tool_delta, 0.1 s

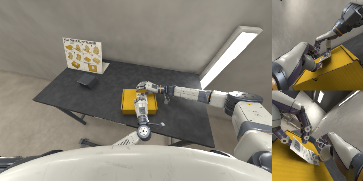R 32 564 401, -70 70 15, -69 -71 15, 37, tips 15 23 124, 21 75 126, 4 75 125, -12 76 122, -27 78 109. L 42 561 318, -5 65 76, 6 76 -65, 20, tips 15 -27 124, 21 -62 125, 4 -61 125, -13 -62 122, -28 -65 109. Base. Head 0 54. Camera 677, 0 81 59, 100 0 0

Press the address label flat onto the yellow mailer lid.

R499488508501500500532t497469499i500500500m500500500r500500500l500500500 L501501500500500500499t499498500i500499500m500500500r500501500l500500500 B500500500 E501500
